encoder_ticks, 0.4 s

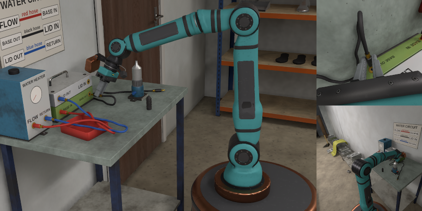R joints 6 -2 111 24 48 4, 715 -6 44, 44 25 -86, 29 87 40, 14. Camera 277 1779 721, 9 -92 -38, -100 -9 -2
2120,2025,3312,2318,2594,2090,14

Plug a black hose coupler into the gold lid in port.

2122,2037,3300,2318,2591,2087,0
